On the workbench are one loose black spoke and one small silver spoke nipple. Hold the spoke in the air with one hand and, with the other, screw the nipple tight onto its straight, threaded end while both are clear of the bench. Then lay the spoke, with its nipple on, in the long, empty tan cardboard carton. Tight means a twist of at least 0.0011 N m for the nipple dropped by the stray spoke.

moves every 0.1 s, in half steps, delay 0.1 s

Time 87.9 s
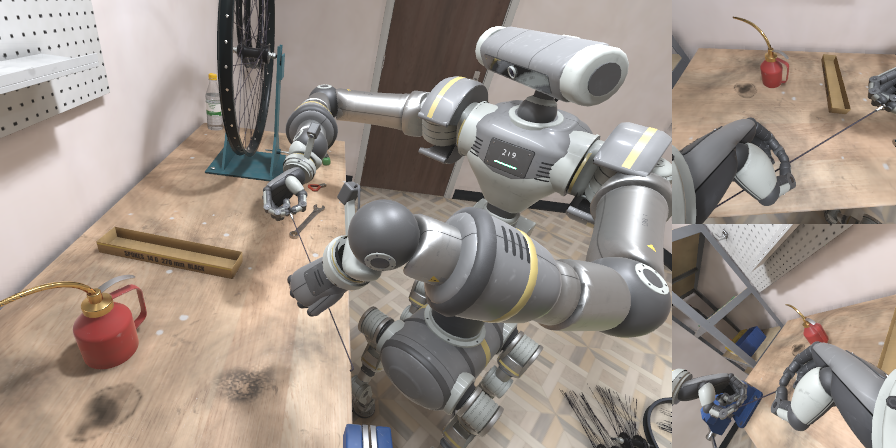C533 R491583378542528414410528465000t515531590i516545592m505536558r492534552l482533547e499565503 L506593348519574564585455526000t514467590i516457591m506463557r492466551l482466547e595566328

R502502500538528414500 L500500500
R504500501542528407500
R504500501544528407500
R504500501544530407500
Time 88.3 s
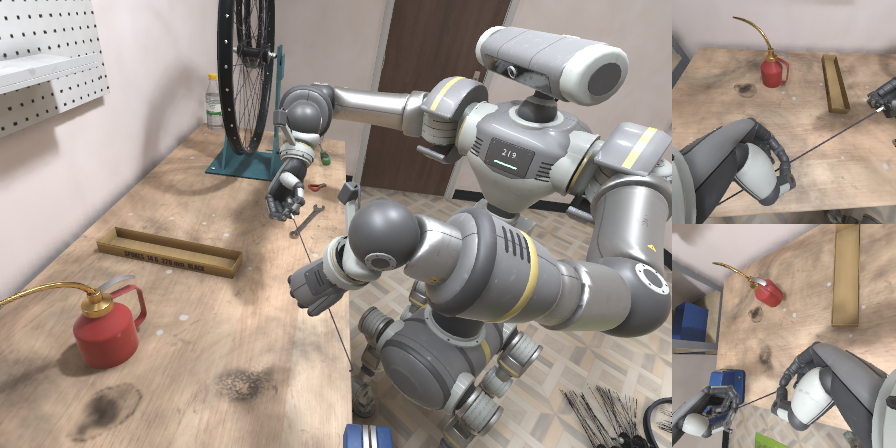C533 R492584379542528414444583500000t514531590i516545592m505536558r491534551l482534547e496562496 L506593348519574564585455526000t514467590i516457591m506463557r492466551l482466547e595566328

R502498500544530407500
R502498500542530407500
R502498498542530407500
R502498498542528407500
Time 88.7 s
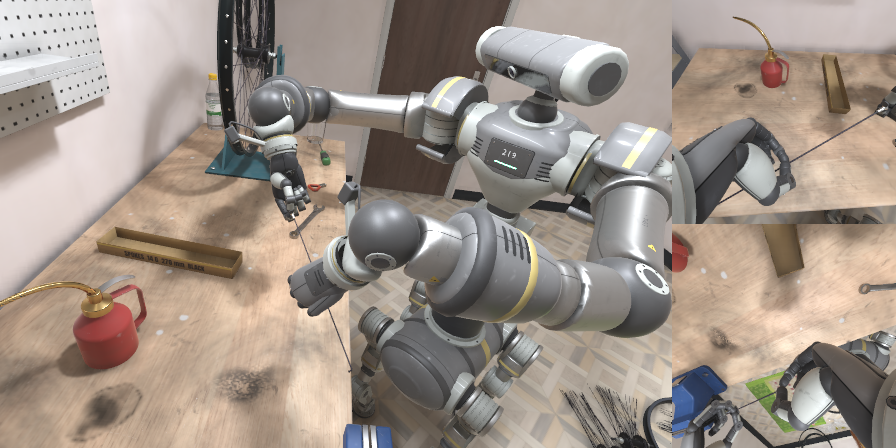C533 R492583379541528413515592537000t514531590i516545592m505536558r491534551l482534547e492562484 L506593348519574564585455526000t514467590i516457591m506463557r492466551l482466547e595566328

R500498498542528407500
R500498500544530409500e496512462
R500498500544530409500
R500498498542530407500
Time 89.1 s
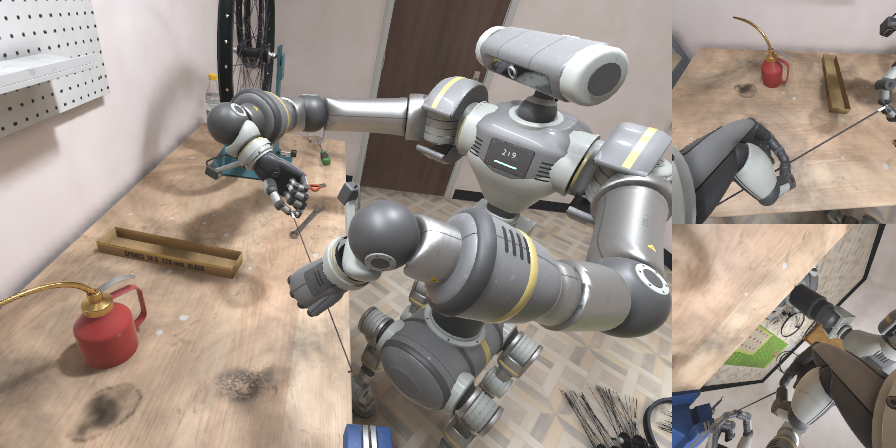C533 R492582379542529414575542551000t514531590i516545592m505536558r491534551l482534547e491565474 L506593348519574564585455526000t514467590i516457591m506463557r492466551l482466547e595566328

R500500498542530407500
R498500498542530409500
R498500500542530409500
R498500500542532407500e509522537
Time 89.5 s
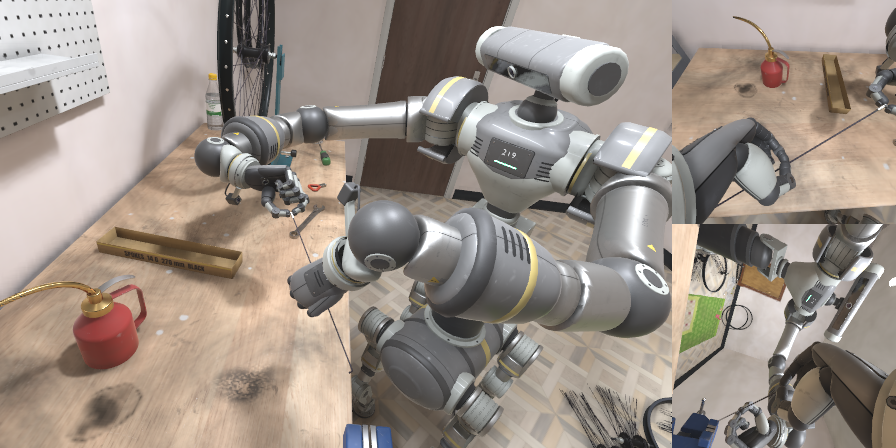C533 R492582378542529414588465532000t514531590i516545592m505536558r491534551l482534547e492572472 L506593348519574564585455526000t514467590i516457591m506463557r492466551l482466547e595566328

R498500500542530407500
R498500500542530407500
R500500500542530409500
R500500500542530409500
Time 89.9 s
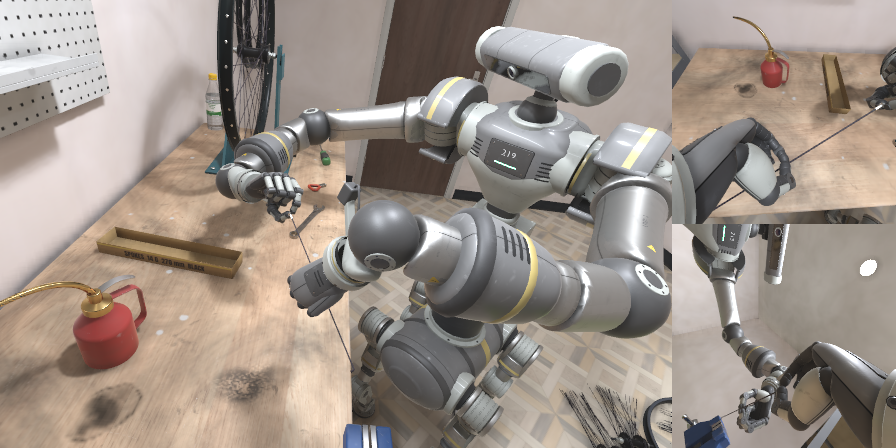C533 R491582378543529414545411492000t514531590i516545592m505536558r491534551l482534547e494576482 L506593348519574564585455526000t514467590i516457591m506463557r492466551l482466547e595566327

R498502500542532407500
R498502500542532407500
R498502500541530411500e518480553
R498502500534526425500
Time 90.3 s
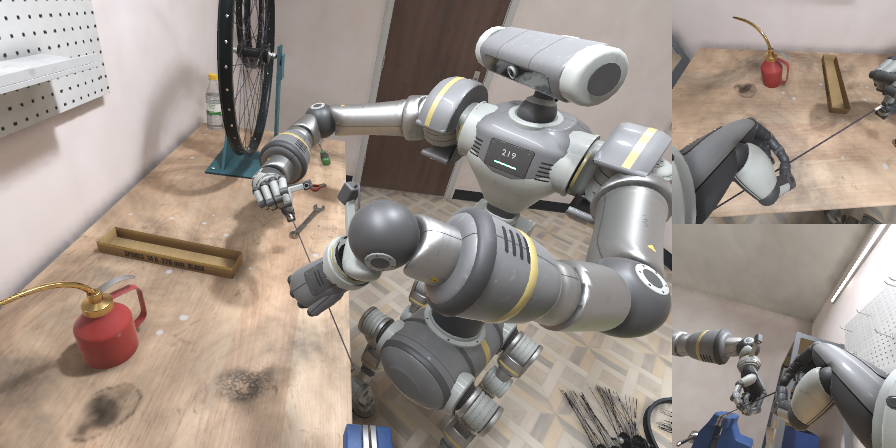C533 R491583378543528414472414458000t514531590i516545592m505536558r491534551l482534547e498576495 L506593348519574564585455526000t514467590i516457591m506463557r492466551l482466547e595566328

R500502500526520442500
R498504500523516450500
R498502500521514457500
R500500502513508476500
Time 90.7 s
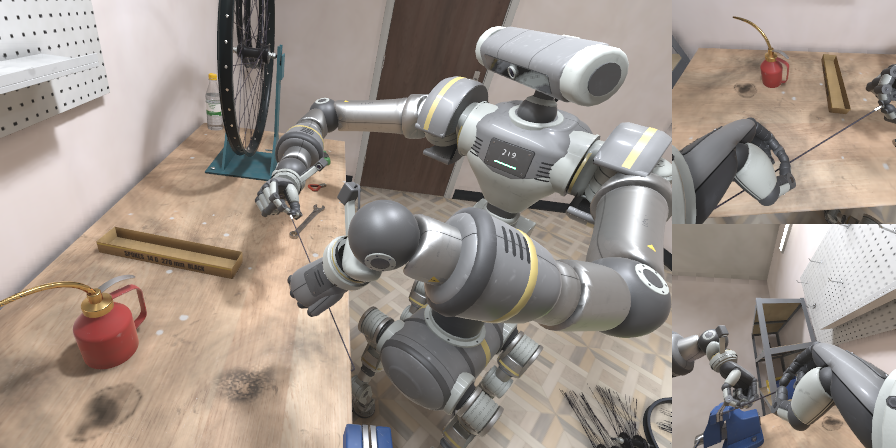C533 R491583378543528414433446449000t514531590i516545592m505536558r491534551l482534547e501574502 L506593348519574564585455526000t514467590i516457591m506463557r492466551l482466547e595566328

R502500502
hold
hold
hold
Rl500500499
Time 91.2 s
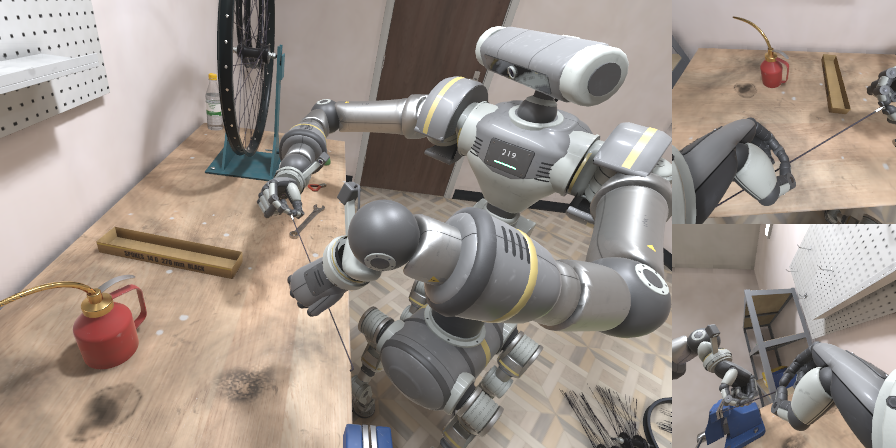C533 R491583378543529414429452449000t514531591i516545592m505536558r491534551l482534547e502575504 L506593348519574564585455526000t514467590i516457591m506463557r492466551l482466547e595566328

R498500500t500501499i500499499
Rt500499500i500501500l500500501
Rl500500501
Rt500499500i500501500
Rt500498500i499504500m500500501r500500501
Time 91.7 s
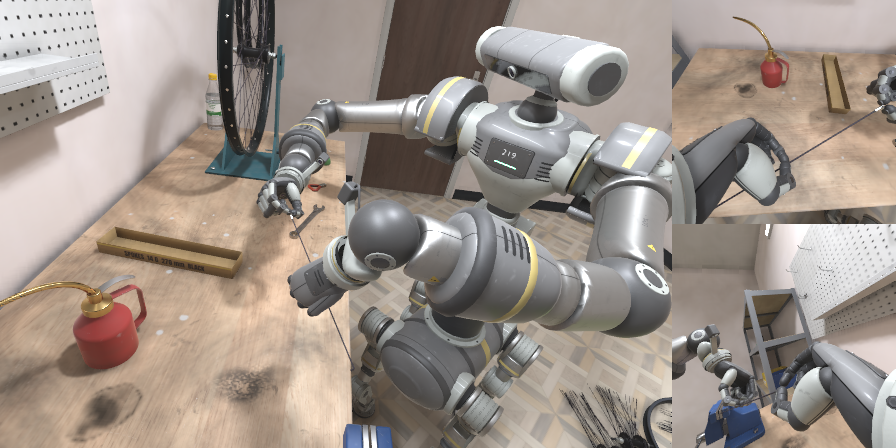C533 R491583378543529414429452449000t514531590i516546592m505536558r491534551l482534547e502575504 L506593348519574564585455526000t514467590i516457591m506463557r492466551l482466547e595566328

Rt500495500i499506500m500500502r500500502l500500501
Rt500496500
Rt500498500m500500502r500500502l500500501
Rm500500502r500500502l500500501
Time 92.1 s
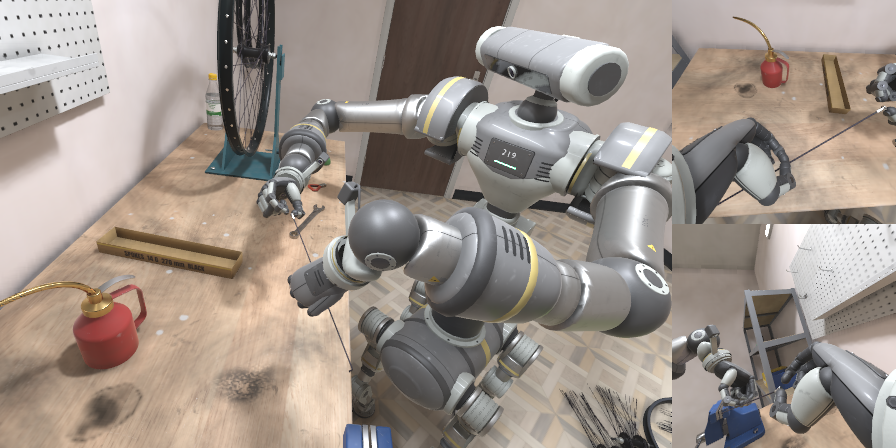C533 R491583378543529414429452449004t514527590i515551592m505536559r491534553l481534548e502575504 L506593348519574564585455526000t514467590i516457591m506463557r492466551l482466547e595566328

Rm500500502
Rl501500501
Rm500501501r500500501
R500500500493496513500
R498498498482490535500l500499501
R500498498478484548500
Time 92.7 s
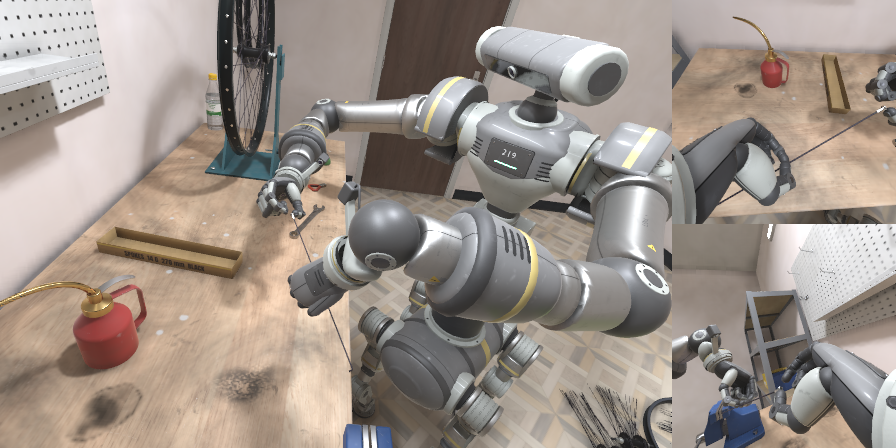C533 R491583378542528414431448449005t514527590i515552592m505536562r491534555l482534549e501574503 L506593348519574564585455526000t514467590i516457591m506463557r492466551l482466547e595566328

R502500500474480556500
R502498500466476573500e484504462
R500498498462472586500
R502498498458470591500
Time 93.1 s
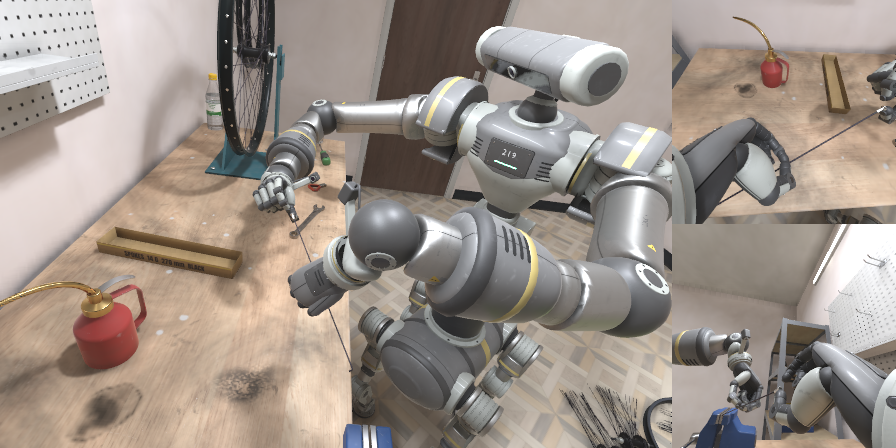C533 R491583378542528414470415457005t514527590i515552592m505537562r491534555l482533550e498574497 L506593348519574564585455526000t514467590i516457591m506463557r492466551l482466547e595566328

R502502500458468593500 Lt502498499
R502498500458468593500
R504498501458470591500
R504500501458470591500e483484443
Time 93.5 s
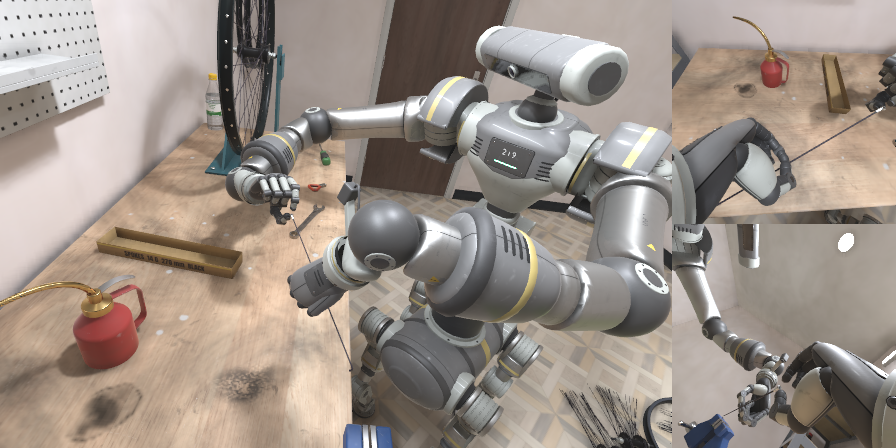C533 R491582378542529414543410491005t514527590i515552592m505537562r491534555l482533550e495577484 L506593348519574564585455526000t515467590i516457591m506463557r492466551l482466547e595566328

R504500501458468593500
R502500500458468593500
R502500500458470591500
R502500502458470591500
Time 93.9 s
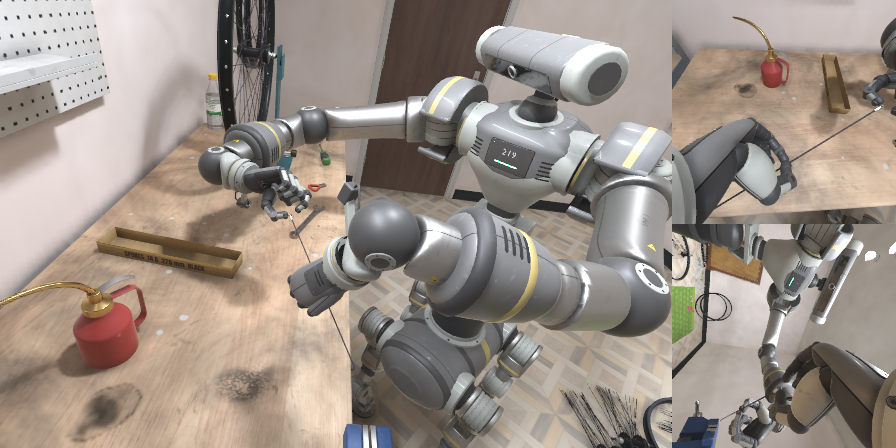C533 R492582378542529414588463531005t514527590i515552592m505537562r491534555l482533550e492572473 L506593348519574564585455526000t515467590i516457591m506463557r492466551l482466547e595566328

R504500503458470593500
R502502500458470593500e495466515
R500502502458470593500
R500502502458470593500
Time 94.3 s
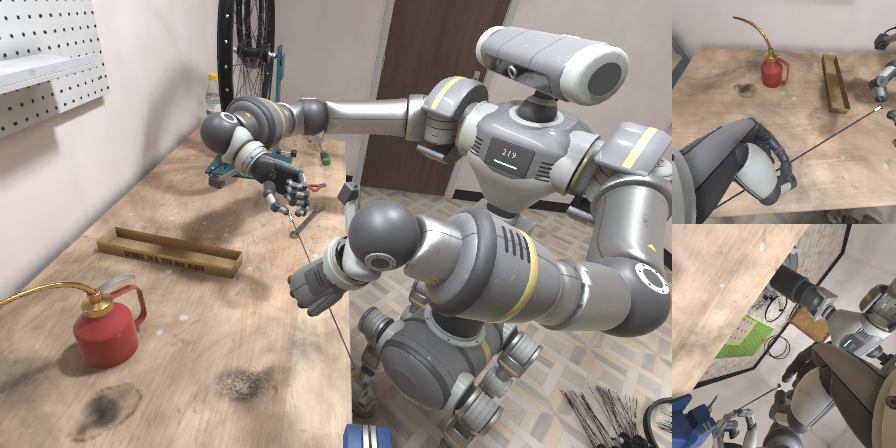C533 R492583378542529414577539550005t514527590i515552592m505537562r491534555l482533550e491566473 L506593348519574564585455526000t515467590i516457591m506463557r492466551l482466547e595566328

R500500502458470593500
R500502500458470591500
R498504500458470591500
R498504500458470593500
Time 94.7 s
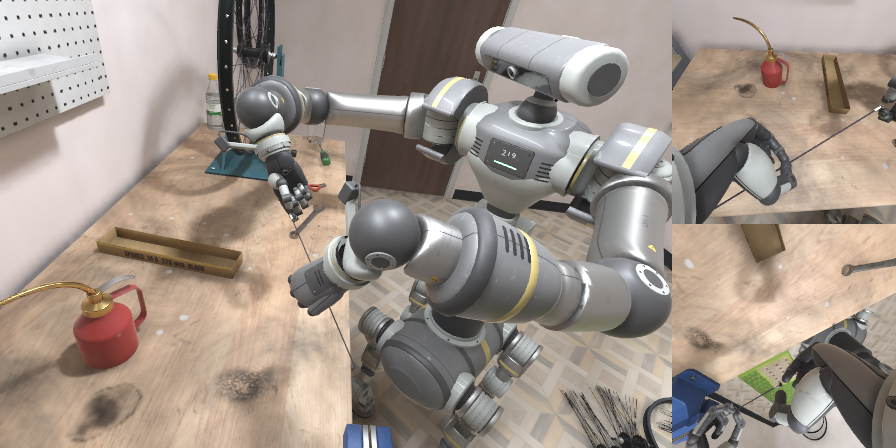C533 R492583379542528414517591538005t514527590i515552592m505537562r491534555l482533550e491563481 L506593348519574564585455526000t515467590i516457591m506463557r492466551l482466547e595566327

R498502502456470593500e518494559
R498500502456470591500 Lt499498499
R498500500458470591500
R496502499458472593500
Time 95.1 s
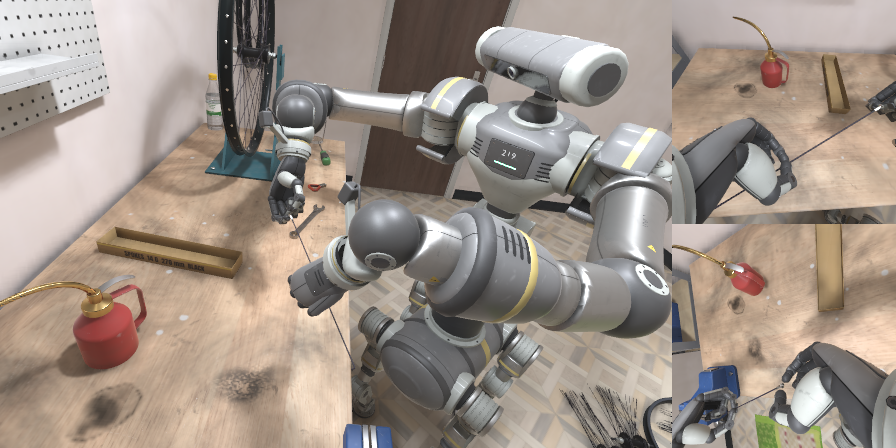C533 R492583379542528414446584501005t514527590i515552592m505537562r491534555l482533550e495562494 L506593348519574564585455526000t515467590i516457591m506463557r492466551l482466547e595566327

R494500499457472589500
R496498499463474580500
R498498500467478571500
R500498498474482556500
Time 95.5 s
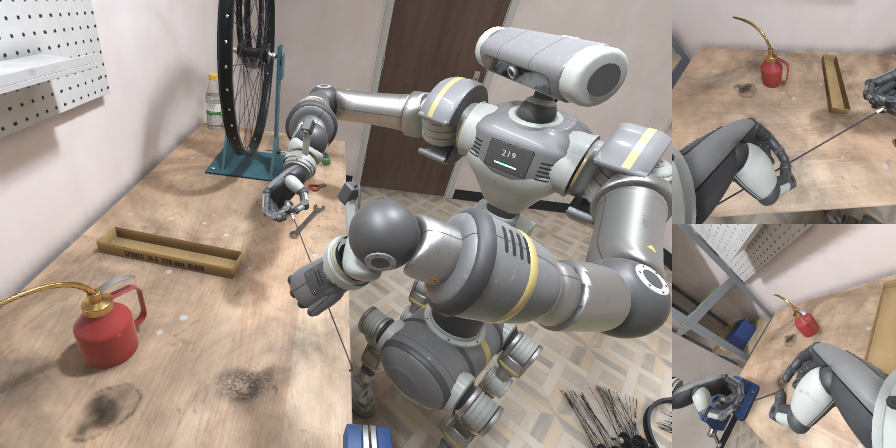C533 R491584378542529414411529466005t514527590i515552592m505537562r491534555l482533550e499565503 L506593348519574564585455526000t515467590i516457591m506463557r492466551l482466547e595566327

R500500500486490530500
hold
hold
hold
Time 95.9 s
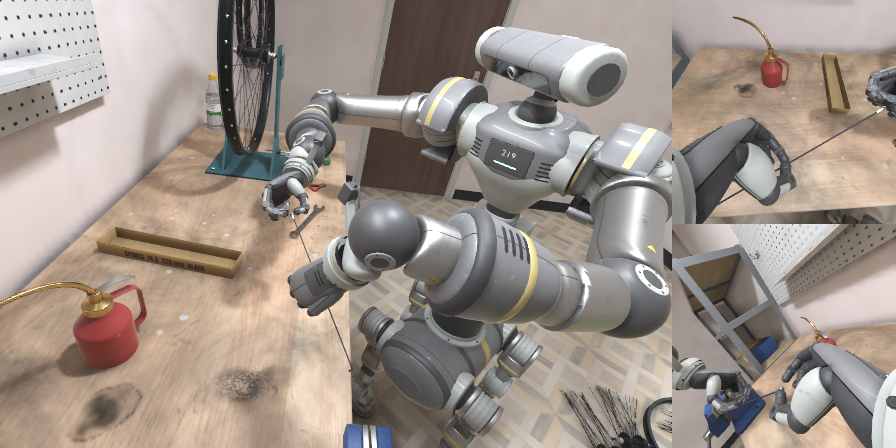C533 R491583378543528414410500456005t514527590i515552592m505537562r491534555l482533550e500568504 L506593348519574564585455526000t515467590i516457591m506463557r492466551l482466547e595566327

R502504498496506499500t500501500i500498499
R502504500494510499500t501504500i501495500
R502502500496508499500i501495500
R500500500t500504500i501495500
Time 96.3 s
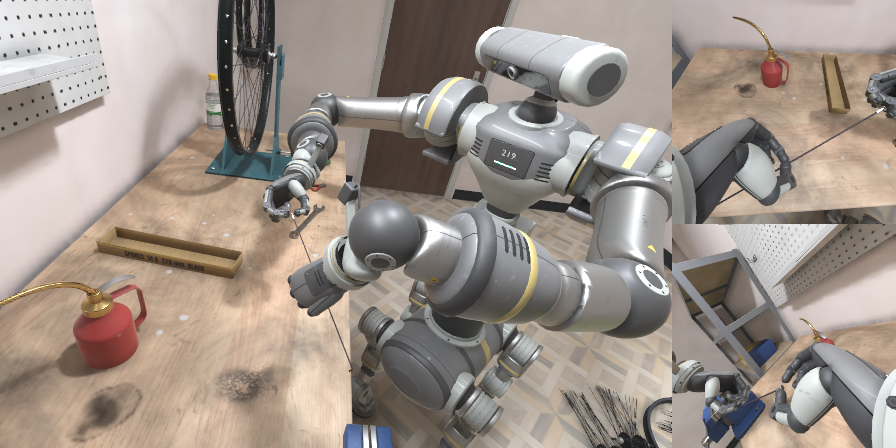C533 R491584378539526412409499459003t514528590i515550592m505537562r491534555l482533550e501571505 L506593348519574564585455526000t515467590i516457591m506463557r492466551l482466547e595566327

Rt500503500i501495499
Ri500495499
Rt500500499i500498499
Rt500501498m500500498r500500498l501500498
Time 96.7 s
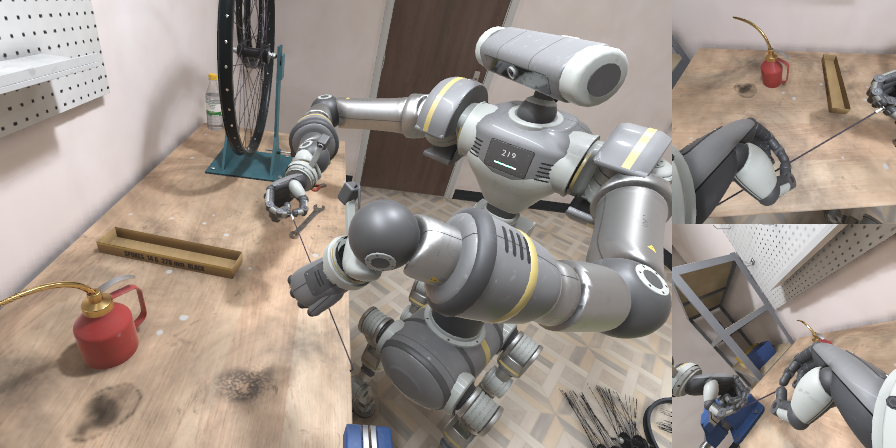C533 R491584378538525411408499461000t515531591i516545592m505537562r491534555l482533550e501572505 L506593348519574564585455526000t514467590i516457591m506463557r492466551l482466547e595566327

Rt500503498i500497498m500500497
R500500500501500494500r500500497
R500500500510508470500m500500498l500501498
R500500500523518441500t500502499m500500498r500500498
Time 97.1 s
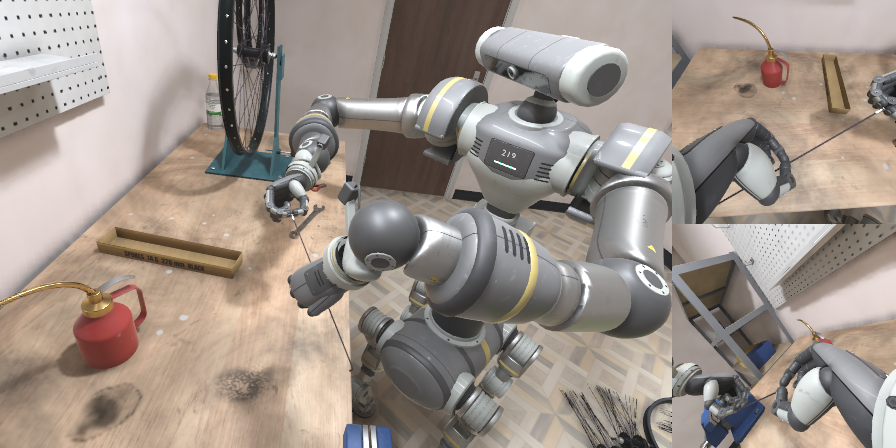C533 R491584378538525411408501460000t514531590i516545592m505537559r491534553l482533548e501571505 L506593348519574564585455526000t514467590i516457591m506463557r492466551l482466547e595566327

R502500500530522425500r500501498
R502502500537524414500
R504502503538526406500
R506500501539526402500
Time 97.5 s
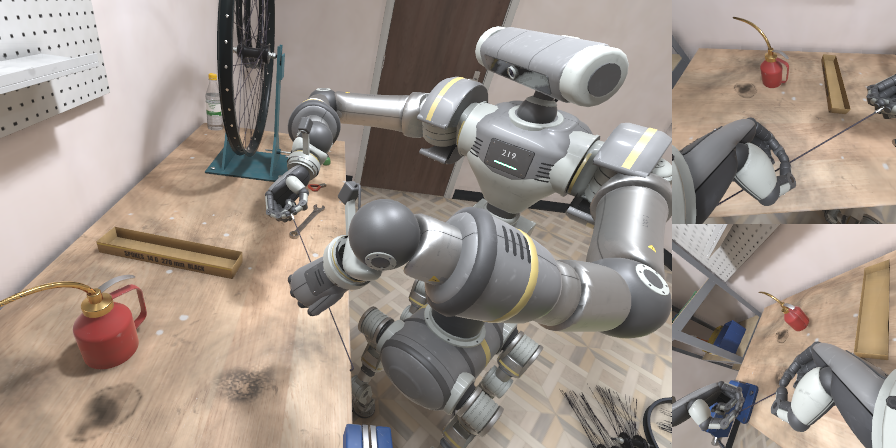C533 R491584378537525411419556482000t514531590i516545592m505537558r491535551l482534547e498566500 L506593348519574564585455526000t514467590i516457591m506463557r492466551l482466547e595566327

R504498501539526402500
R502498500539526404500
R502498500539526404500
R502498500539526404500
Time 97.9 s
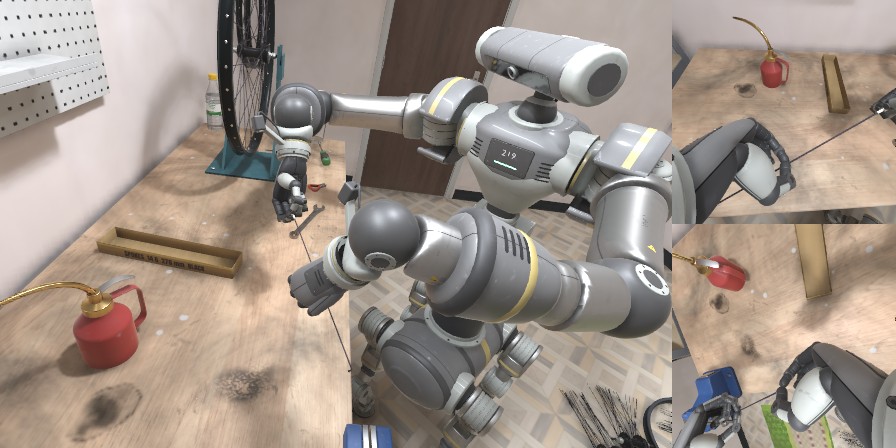C533 R492584379537525411479596518000t514531590i516544592m505537558r491535551l482534547e494566490 L506593348519574564585455526000t514467590i516457591m506463557r492466551l482466547e595566327

R502498500539526404500
R502498500539526404500
R500498498536526405500e495512464
R500500498536526405500
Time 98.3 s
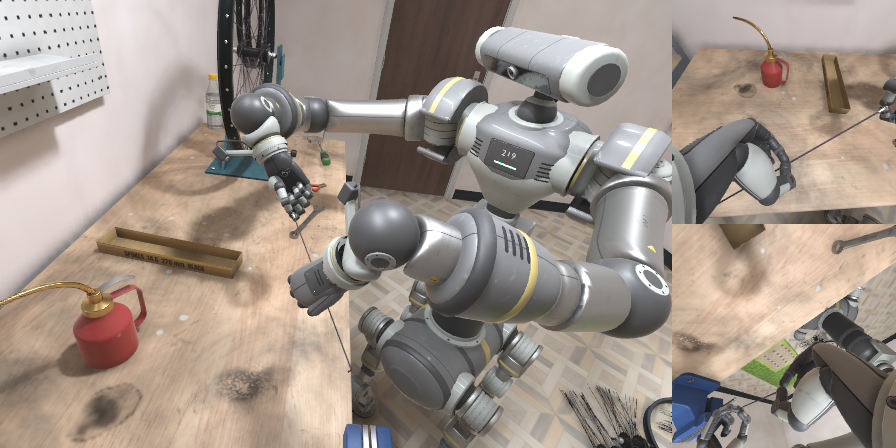C533 R492583379538526411552574543000t514531590i516544592m505537558r491535551l482534547e492569478 L506593348519574564585455526000t514467590i516457591m506463557r492466551l482466547e595566327

R500498500538526406500
R500500500539526404500
R498498500539528404500
R498498500538528406500
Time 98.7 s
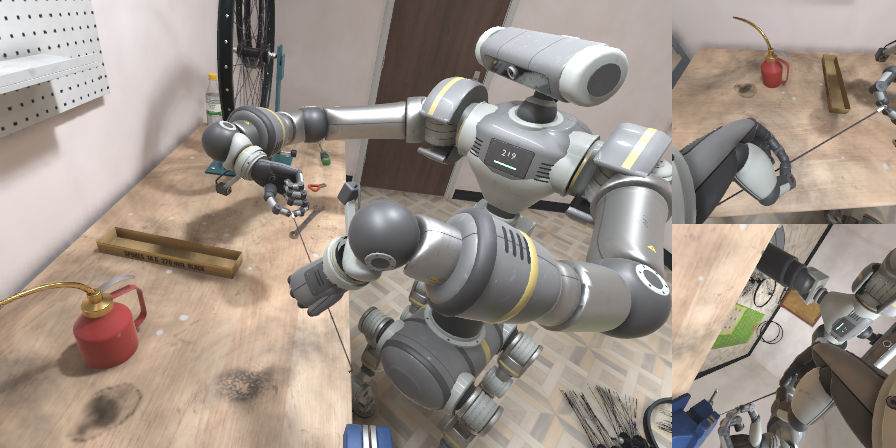C533 R492583378538526411591505541000t514531590i516544592m505537558r491535551l482534547e492573474 L506593348519574564585455526000t514467590i516457591m506463557r492466551l482466547e595566327

R498498500536528405500
R500500500537528403500
R498500500537526403500e517516546
R498500500537526403500
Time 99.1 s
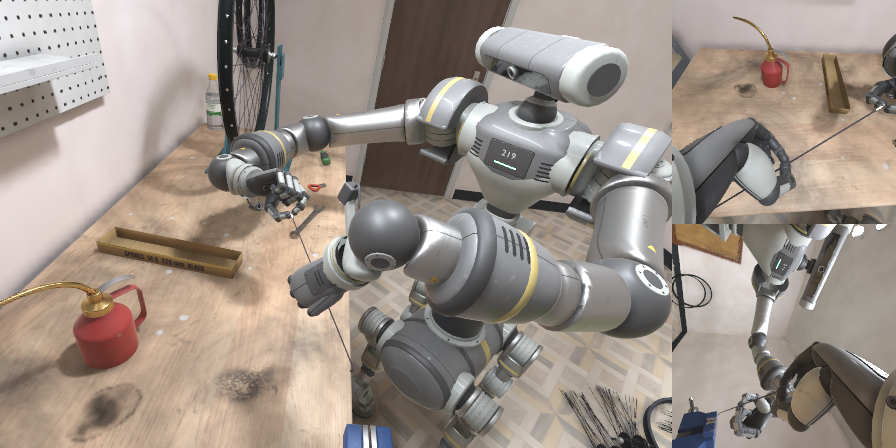C533 R492583378538526411573433511000t514531590i516544592m505537558r491535551l482534547e495580480 L506593348519574564585455526000t514467590i516457591m506463557r492466551l482466547e595566327

R498502500538528406500
R498502500538528406500
R498500500537528403500
R498502502537528403500
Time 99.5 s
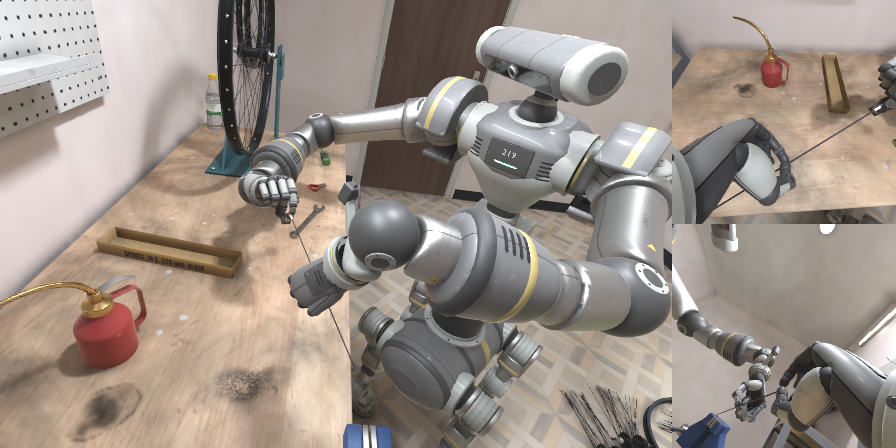C533 R491583378538526411508403475000t514531590i516544592m505537558r491535551l482534547e498581492 L506593348519574564585455526000t514467590i516457591m506463557r492466551l482466547e595566328

R500502502531524419500
R500502500521516447500
R498502500513510468500e505494513
R498500500509508475500
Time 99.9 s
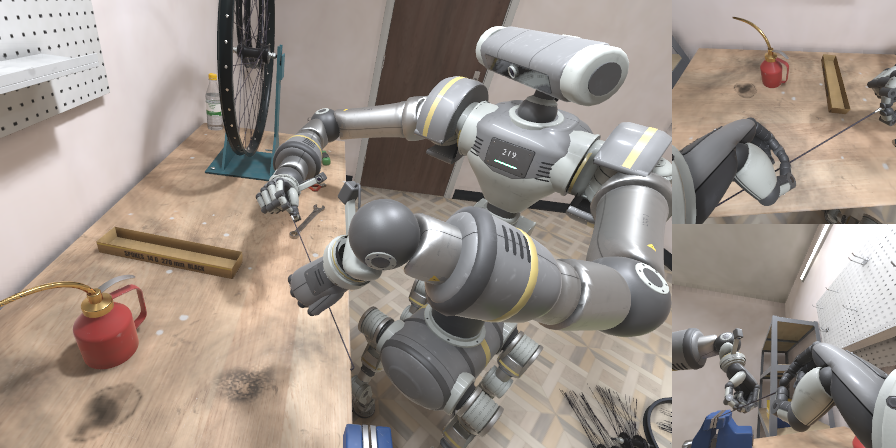C533 R491583378538525411449425457000t514531590i516544592m505537558r491535551l482534547e502580501 L506593348519574564585455526000t514467590i516457591m506463557r492466551l482466547e595566328

R500498500509508475500
R500502500511508476500
R498502498511508476500
R498500498509506475500
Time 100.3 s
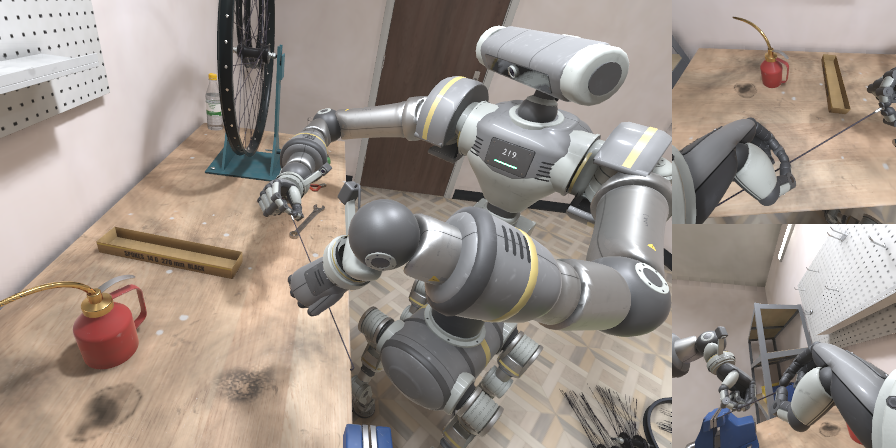C533 R491584378538525411434440455000t514531590i516545592m505537558r491535551l482534547e504581503 L506593348519574564585455526000t514467590i516457591m506463557r492466551l482466547e595566328

R502500502505502485500
hold
hold
hold
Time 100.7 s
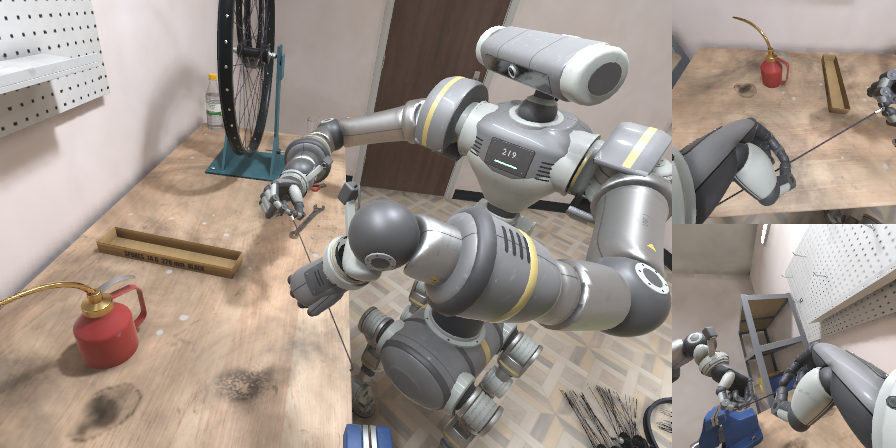C533 R491584378539525411426451454000t514531590i516544592m505537558r491535551l482534547e507588504 L506593348519574564585455526000t514467590i516457591m506463557r492466551l482466547e595566328

Ri500499500
Rt500501500i500499500
Rt500499500i500501500 Li500503498
hold
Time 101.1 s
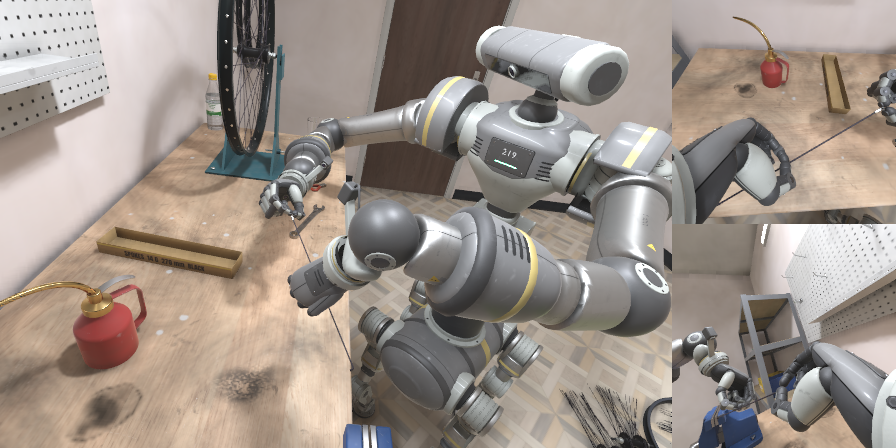C533 R491584378539525411426451454000t514531590i516544592m505537558r491535551l482534547e507588504 L506593348519574564585455526000t514467590i516457591m506463557r492466551l482466547e595566328

Rt500498500i500502500
Rt500497500i499505500m500500501r500500501l500500501
Rt500496500i499506500m500499503r500500502l500499502
Rt500498500
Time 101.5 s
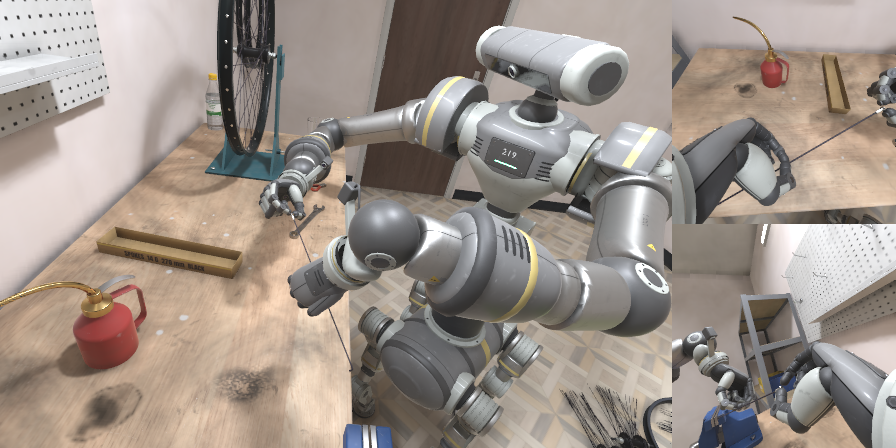C533 R491584378539525411426451454002t514528590i515548592m505537558r492535551l482534547e507587504 L506593348519574564585455526000t514467590i516457591m506463557r492466551l482466547e595566328

Rm500500503r500500502l501499502
hold
Rr500500502
Rm500500501l500500501
R498500498499500504500
